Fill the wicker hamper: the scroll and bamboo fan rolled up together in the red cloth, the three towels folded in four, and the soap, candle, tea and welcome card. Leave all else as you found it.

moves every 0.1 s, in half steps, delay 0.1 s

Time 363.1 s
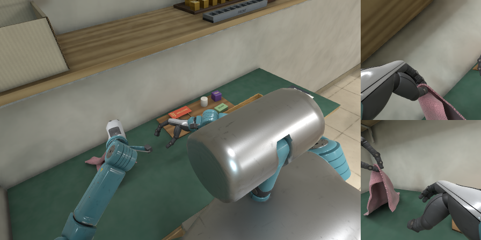C542 R471673411434563460437482576063t515508625i521586625m504586625e589656399 L434646391475582551537557427001t515460623i521444625m504443625e422654291

hold
hold
hold
hold
hold
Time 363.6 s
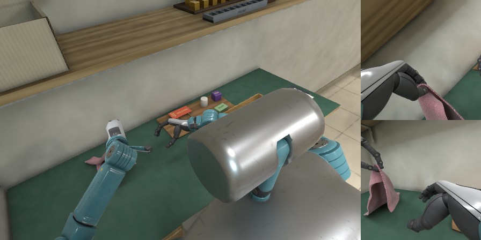C542 R471673411434563460437482576063t515508625i521586625m504586625e589656399 L434646391475582551537557427001t515460623i521444625m504443625e422654291

hold
hold
hold
hold
hold
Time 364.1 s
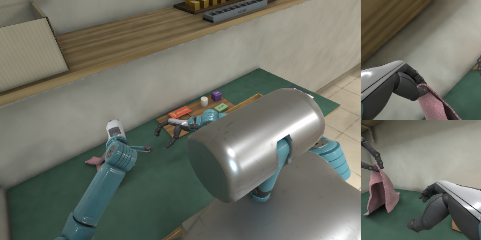C542 R471673411434563460437482576063t515508625i521586625m504586625e589656399 L434646391475582551537557427001t515460623i521444625m504443625e422654291

hold
hold
hold
hold
hold
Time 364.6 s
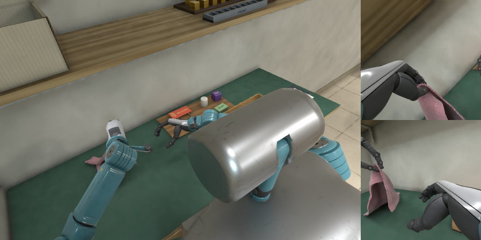C542 R471673411434563460437482576063t515508625i521586625m504586625e589656399 L434646391475582551537557427001t515460623i521444625m504443625e422654291

Re503486510
Re505464520
Re506450526
Re504448524
Re501450520
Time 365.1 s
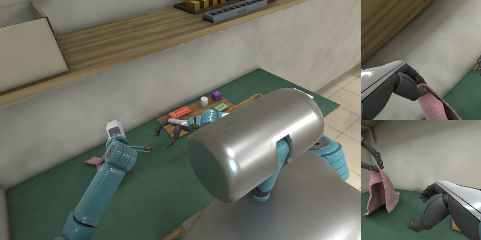C542 R471673410434563460437482576063t515508625i521586625m504586625e590648403 L434646391475582551537557427001t515460623i521444625m504443625e422655291

R500500500e499452518
Re497454516
Re495458514
Re495468508
hold
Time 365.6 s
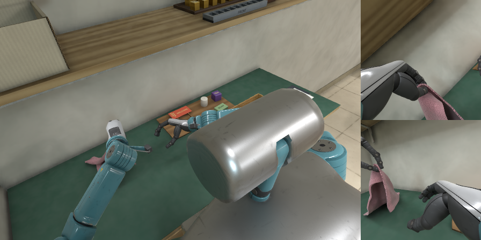C542 R471673411434563460437482576063t515508625i521586625m504586625e590638407 L434646391475582551537557427001t515460623i521444625m504443625e422655291

hold
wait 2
R500500500
hold
hold
R495502492498504498500
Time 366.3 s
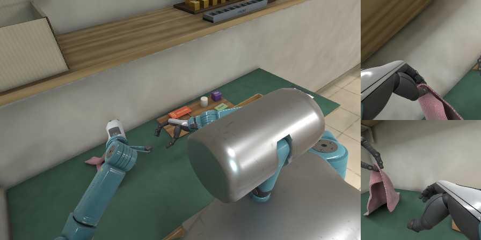C542 R471674411434563460437482576063t515508625i521586625m504586625e589636407 L434646391475582551537557427001t515460623i521444625m504443625e422654291

R489504485496508498500t500501500i500499500m500499500
R482506475492510497500t500504500i500497500m500498500
R476506470490514497500t500501500i500498500
R468508464488516497500t500503500i500498500e467536490
R463510462488518495500t501509500i500494500m500496500
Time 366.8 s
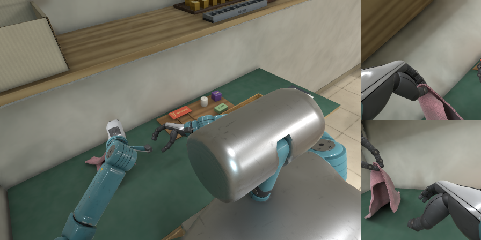C542 R466675405432562462444489582059t515510625i521584625m504584625e586643405 L434646391475582551537557427001t515460623i521444625m504443625e422654291

R459510463488516495500t500500499i500499500m500499500
R457510463490514497500t500506500i500495500m500497500
R456512467492512497500t499499500i501500500
R456512469494508498500t500501500i500499500m500497500
R456512475
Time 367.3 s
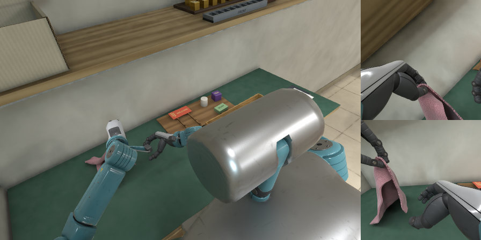C542 R454678395430561464455500589051t515514624i521580625m504581625e571652400 L434646391475582551537557427001t515460623i521444625m504443625e422654292

R455512479t500501500i500499500m500498500e453506487
R449512487t500504500i500497500
R446512496t500502500i500498500m500498500
R450512501t500505500i500496500m500498500
R458510505t499500500i500499500m500499500
